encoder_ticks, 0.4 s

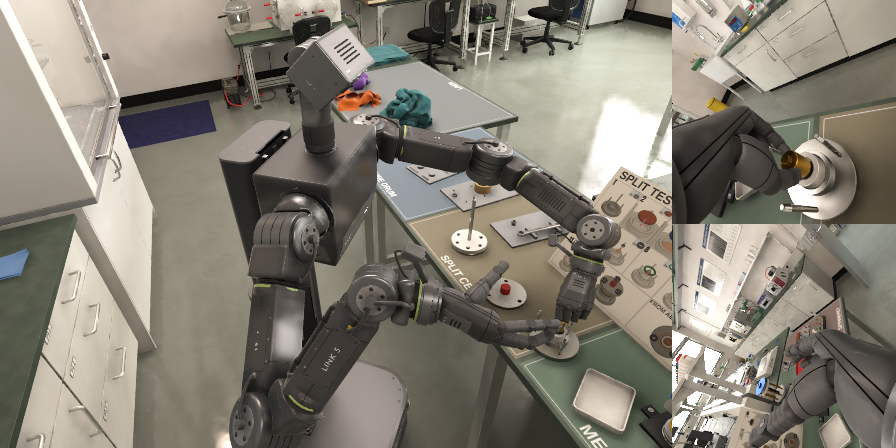R joints 14 53 20 142 48 -66 131, 476 -273 408, 69 73 5, 71 -65 -27, 81, tips 13 -10 103, 18 89 104, 3 90 105, -11 90 102, -24 88 86. L joints 79 16 -88 55 117 -68 -72, 579 14 83, 0 0 -100, 21 98 0, 10, tips 12 -24 104, 13 -56 105, 6 -37 53, -9 -36 47, -18 -35 43. Torso joints 751. Base. Camera 434 -729 852, -36 72 -60, 92 39 -8
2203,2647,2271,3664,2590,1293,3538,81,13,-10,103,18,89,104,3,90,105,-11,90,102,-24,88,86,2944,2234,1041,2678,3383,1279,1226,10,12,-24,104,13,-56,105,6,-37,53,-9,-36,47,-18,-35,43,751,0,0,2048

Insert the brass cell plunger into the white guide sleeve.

2203,2647,2272,3664,2590,1293,3538,81,13,-10,103,18,89,104,3,90,105,-11,90,102,-24,88,86,2936,2229,1043,2669,3381,1283,1217,0,13,-36,101,15,-44,102,6,-37,54,-9,-36,47,-18,-35,43,751,0,0,2048
